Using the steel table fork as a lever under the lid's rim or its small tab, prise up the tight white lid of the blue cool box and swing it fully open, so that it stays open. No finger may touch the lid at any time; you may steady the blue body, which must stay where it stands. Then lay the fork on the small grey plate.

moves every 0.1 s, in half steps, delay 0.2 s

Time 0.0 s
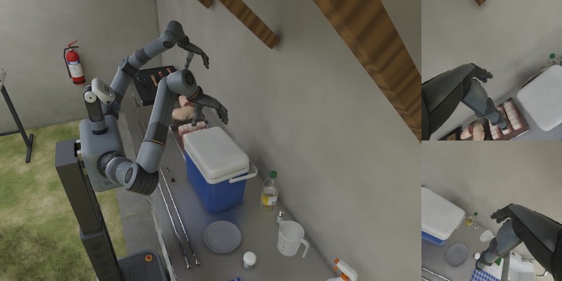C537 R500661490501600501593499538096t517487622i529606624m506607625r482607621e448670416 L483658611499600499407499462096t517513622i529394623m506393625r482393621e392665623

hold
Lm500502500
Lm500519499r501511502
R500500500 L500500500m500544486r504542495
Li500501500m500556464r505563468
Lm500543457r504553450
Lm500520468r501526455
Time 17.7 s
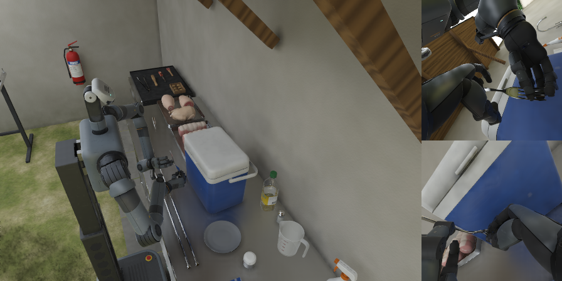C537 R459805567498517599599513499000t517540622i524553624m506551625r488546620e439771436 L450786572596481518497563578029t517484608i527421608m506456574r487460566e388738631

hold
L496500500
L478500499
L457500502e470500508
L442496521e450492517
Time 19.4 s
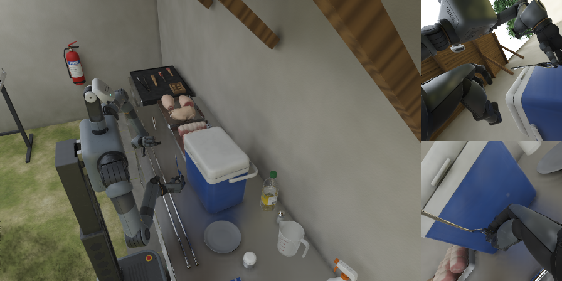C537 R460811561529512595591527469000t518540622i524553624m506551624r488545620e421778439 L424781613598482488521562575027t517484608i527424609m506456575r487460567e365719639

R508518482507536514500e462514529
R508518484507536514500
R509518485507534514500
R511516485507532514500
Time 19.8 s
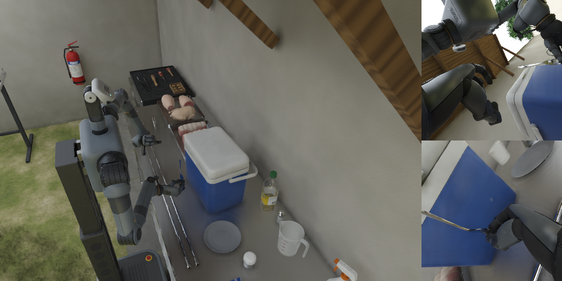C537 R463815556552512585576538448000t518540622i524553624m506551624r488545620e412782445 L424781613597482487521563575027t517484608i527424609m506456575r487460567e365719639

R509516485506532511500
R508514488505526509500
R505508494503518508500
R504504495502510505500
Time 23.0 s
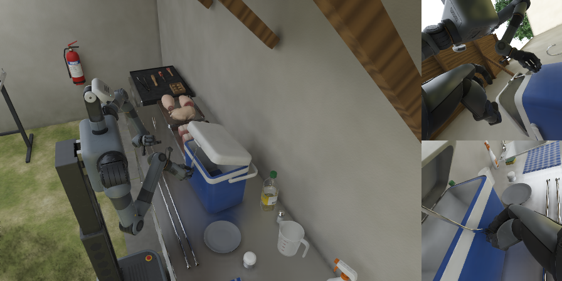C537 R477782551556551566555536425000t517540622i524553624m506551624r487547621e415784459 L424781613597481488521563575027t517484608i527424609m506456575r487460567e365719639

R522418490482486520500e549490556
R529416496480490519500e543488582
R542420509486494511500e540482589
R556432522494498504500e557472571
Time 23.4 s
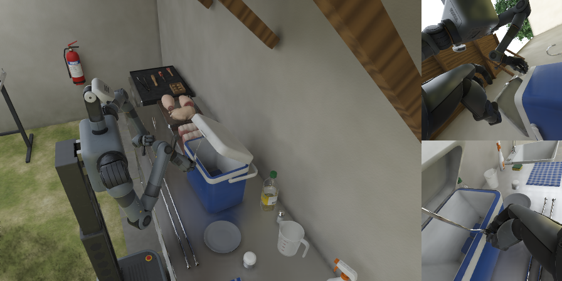C537 R481765549540566563558534427000t517540622i524553624m506551624r487547621e424782471 L424781612597482488521563575027t517484608i527424609m506456575r487460567e365719639

R566442529497500501500e572464554
R572448534e570458548
R574454535e569454541
R575458537e571450533
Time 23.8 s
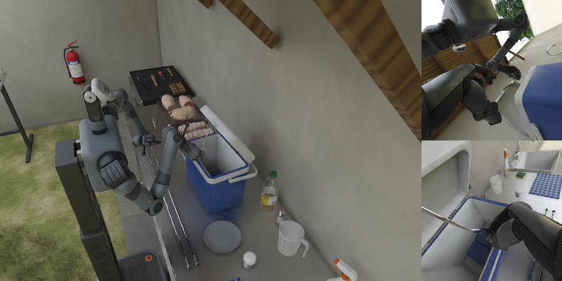C537 R494752555538569561559533426000t517540622i524553624m506551624r487547621e437774484 L424781613598482488521563575027t517484608i527424609m506456575r487460567e365719639

R575466537e559452530
R573472537e543456531
R561482531e536462521
R544488523e527472513
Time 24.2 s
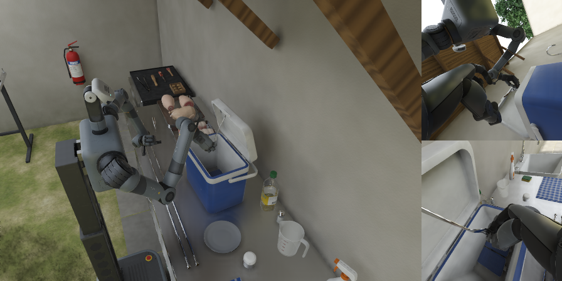C537 R511744563538569561558533426000t517540622i524553624m506551624r487546620e450764491 L424781613598482488521563575027t517484608i527424609m506456575r487460567e365719639

R524494509
hold
Rt506532483m500483489
hold
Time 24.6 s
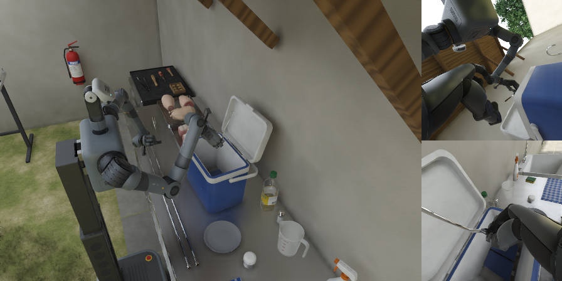C537 R517743566538569561559534426000t517540622i524553624m506551624r487546620e454760493 L424781613598482488521563575027t517484608i527424609m506456575r487460567e365719639

R500500496499500497500
R504504478496500494500e490514489
R509508453493498490500e482526478
R512512428489498486500e484534453
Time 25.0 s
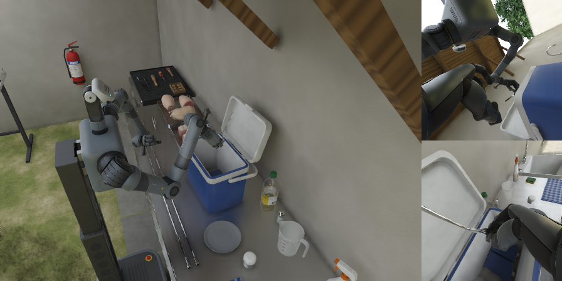C537 R517743564539569561559531426000t517540622i524553624m506551624r488546620e453761492 L424781613598482488521563575027t517484608i527424609m506456575r487460567e365719639

R512514408483498483500
R510518399480498486500
R507524400477500487500r500499499
R505530403475500493500e479526431
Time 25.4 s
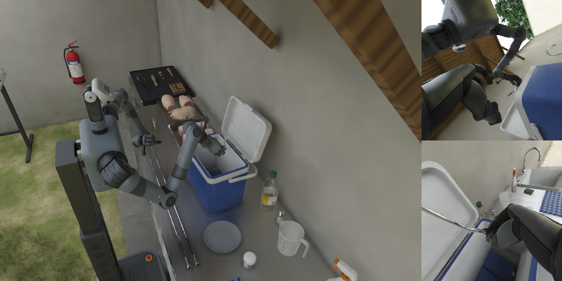C537 R520746546546571553563516424000t517540622i524553624m506551624r488546620e450768479 L424781613597482488521563575027t517484608i527424609m506456575r487460567e365719639

R504536407474502499500e465526446
R504540411474504503500e456528466
R506546412472504507500e461524471
R508554416474506514500e463520480
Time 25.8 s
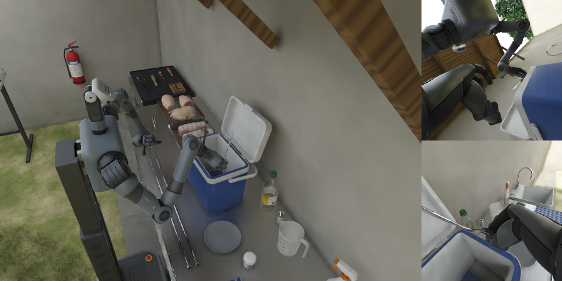C537 R521754524548579539563500422000t517540622i524553624m506551624r487546620e443774466 L424781613597482488521563575027t517484608i527424609m506456575r487460567e365719639

R512560417475508519500e472512480
R513564420478508523500e483506479
R514564423479506526500e482508492
R512566426480506528500e486506496
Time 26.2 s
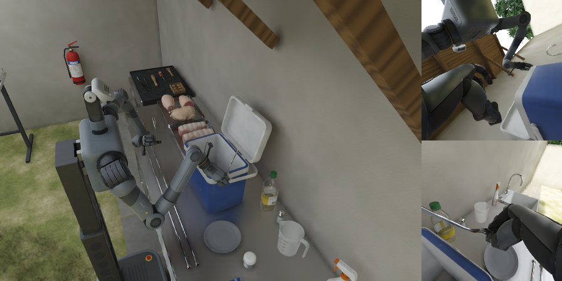C537 R523767506538590521560494420000t517540622i524553624m506551624r487546620e437777461 L424781613598482488521563575027t517484608i527424609m506456575r487460567e365719639

R512570428481504531500
R512574428483502532500
R512576431486498531500e490504498
R508580440486490529500m500483489r500499500e485506500
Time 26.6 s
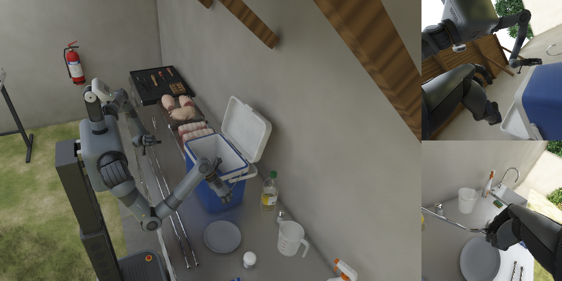C537 R525783489517598507559496419000t517540622i524553624m506551624r487546620e435778459 L424781613597482488521563575027t517484608i527424609m506456575r487460567e365719639

R501582450486484529500
R496580456488480525500e484506486
R494578462488476521500e476508495
R488574470487474518500e475508488
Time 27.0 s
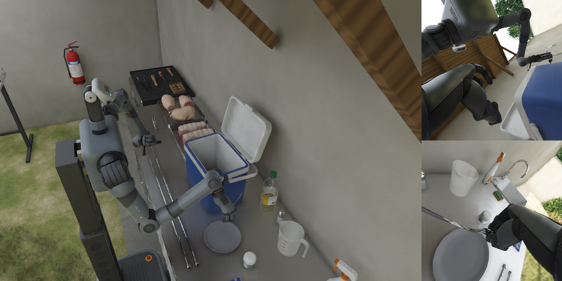C537 R525801477495600497567502426000t517540622i524553624m506551624r487546620e432779457 L424781613598482488521563575027t517484608i527424609m506456575r487460567e365719639

R484568473488472516500
R482562476489474515500
R483554479489478510500e477504487
R483544483491482509500e478504494
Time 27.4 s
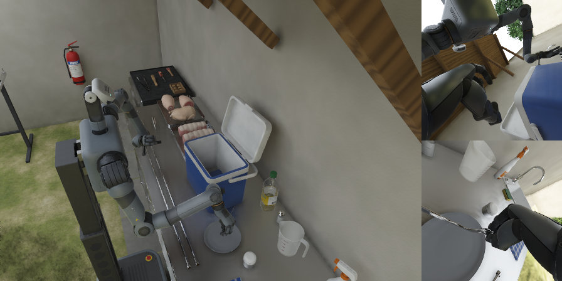C537 R522816471483598486580505441000t517540622i524553624m506551624r487546620e428780453 L424781613598482488521563575027t517484608i527424609m506456575r487460567e365719639

R487532490494486508500
R494516495496492503500
hold
hold
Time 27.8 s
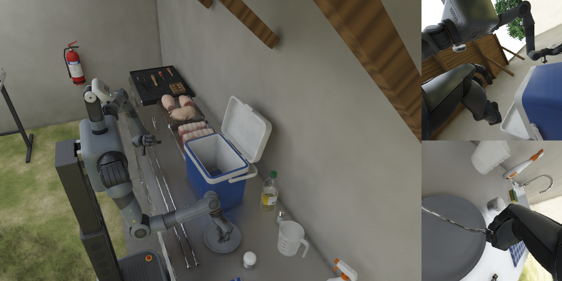C537 R519823468480596479586507449000t517540622i524553624m506551624r487546620e425781452 L424781613597482488521563575027t517484608i527424609m506456575r487460567e365719639

hold
R501520498
R504538495
R504542495
R504536497
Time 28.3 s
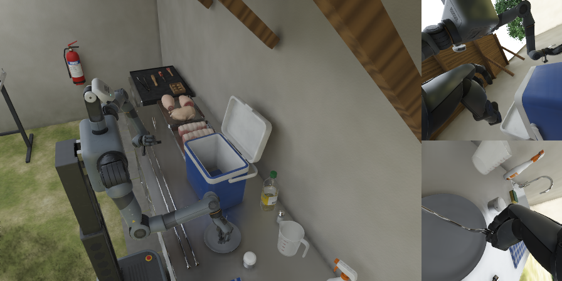C537 R519826467480596479586506449000t517540622i524553624m506551624r487546620e424781452 L424781613597482488521563575027t517484608i527424609m506456575r487460567e365719639

R501530498
R500522500500498500500
hold
R500502500
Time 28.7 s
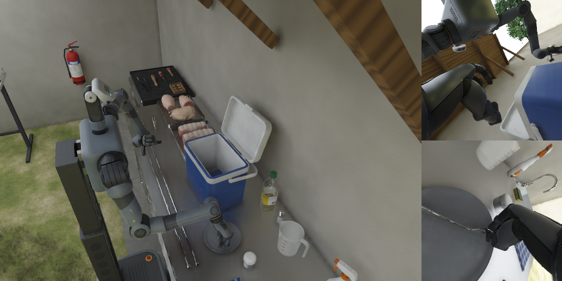C537 R520834467480596479586507449000t517540622i524553624m506551624r487546620e424781453 L424781613598482488521563575027t517484608i527424609m506456575r487460567e365719639

hold
hold
Rt503517493i499488495m500491494r500499500
Rt501500500i500499500m500499500r500499500
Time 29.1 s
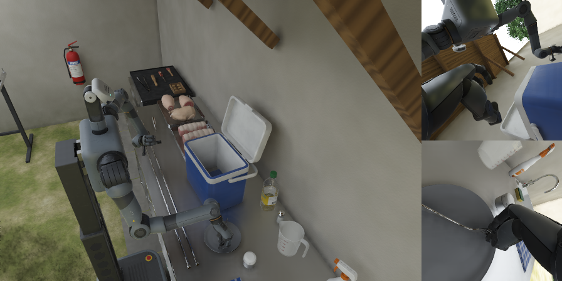C537 R520835467480596479586507450000t517540622i524553624m506551624r487547620e424781453 L424781613598482488521563575027t517484608i527424609m506456575r487460567e365719639

Rt500499500i500501500m500501500r500501500
Rt500499500i500501500m500501500r500502500
Rt500499499i500502499m500502499r500504500
Rt500498499i500502499m500503499
R500500500t499491500i501510500m500512500r499514501
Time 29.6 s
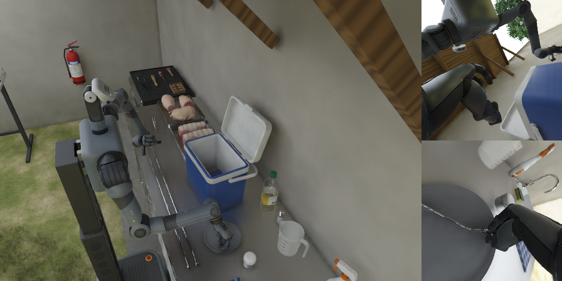C537 R520835467480596478586507450001t518537623i524555624m506553624r487548621e424781453 L424781613598482488521563575027t517484608i527424609m506456575r487460567e365719639

Rt499485501i501515501m500515500r498518501
Rt499485502i501515501m500516501r498521501
Rt500491501m500511501r499513500
Rr499507499
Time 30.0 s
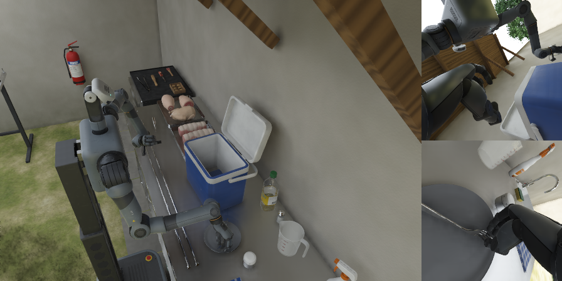C537 R520835467480596478586506450027t517524623i526569625m506567624r486566622e424781453 L424781613598482488521563575027t517484608i527424609m506456575r487460567e365719639

hold
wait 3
R503498499
R506498496
R507498494
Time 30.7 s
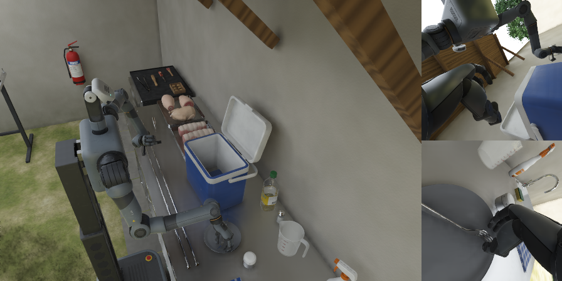C537 R520835467480596478586506450036t517521624i526573625m506573625r485573621e425781453 L424781613598482488521563575027t517484608i527424609m506456575r487460567e365719639

R507498494
R509496495
R510496493
R510498493
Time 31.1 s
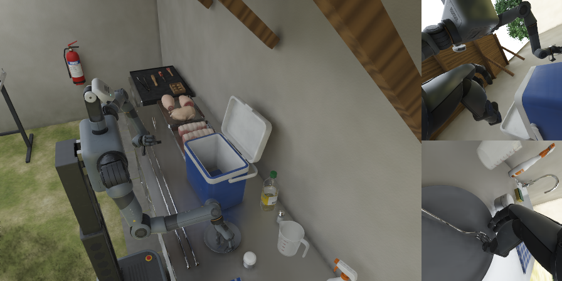C537 R522834466480596478586507450036t517521624i526573625m506573625r485573621e426781453 L424781613598482488521563575027t517484608i527424609m506456575r487460567e365719639

R510498493
R510498493
R507486494
R504466497
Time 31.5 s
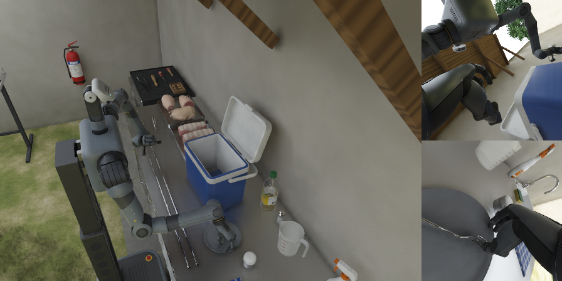C537 R524834464480596478586507450036t517521624i526573625m506573625r485573621e428780453 L424781613598482488521563575027t517484608i527424609m506456575r487460567e365719639

R500448500e498502508
R496440503
R493428506e498502510
R489414506e501502507
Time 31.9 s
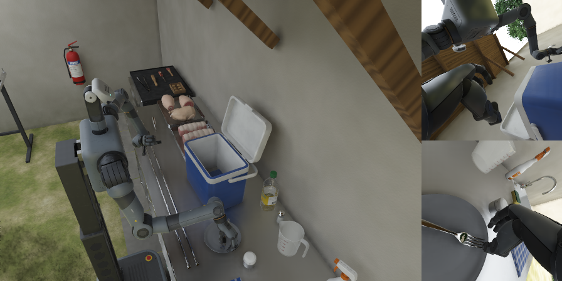C537 R525826464480596479586506450036t517521624i526573625m506573625r485573621e427780453 L424781612598482488521563575027t517484608i527424609m506456575r487460567e365719639

R483408508
R481408507
R484418506
R489438504
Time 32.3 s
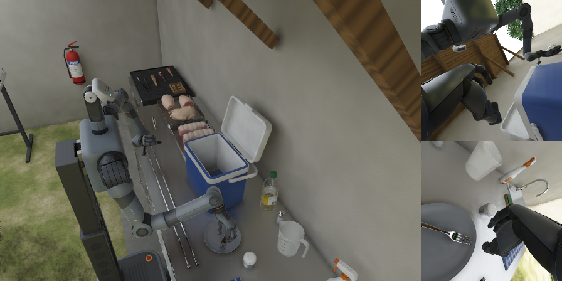C537 R522807465481596479586506450036t517521624i526573625m506573625r485573621e428780454 L424781613597482488521563575027t517484608i527424609m506456575r487460567e365719639

R495462502
R499484502
R500496500
hold
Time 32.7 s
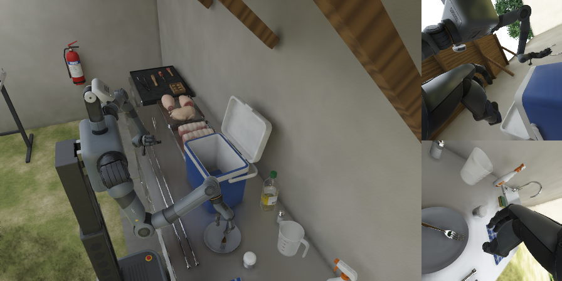C537 R519795466481596479586506450036t517521624i526573625m506573625r485573621e430780453 L424781613597482488521563575027t517484608i527424609m506456575r487460567e365719639

hold
hold
hold
hold
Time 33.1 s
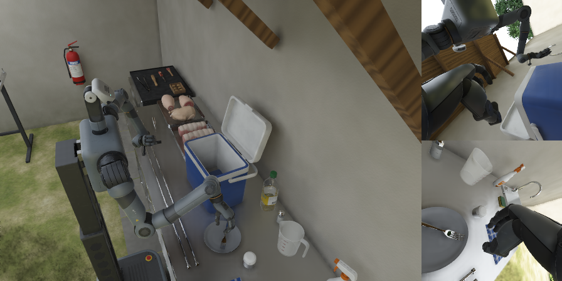C537 R519795466480596478586507450036t517521624i526573625m506573625r485573621e430780453 L424781613597482488521563575027t517484608i527424609m506456575r487460567e365719639

hold
hold
hold
hold
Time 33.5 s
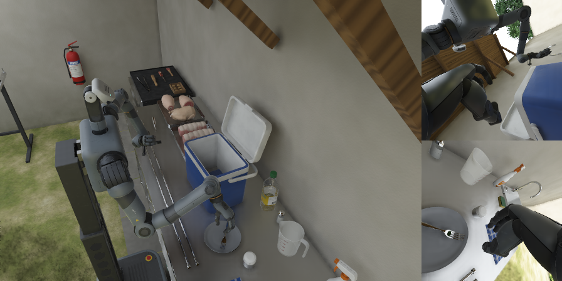C537 R519795466480596478586507450036t517521624i526573625m506573625r485573621e430780453 L424781613598482488521563575027t517484608i527424609m506456575r487460567e365719639

done
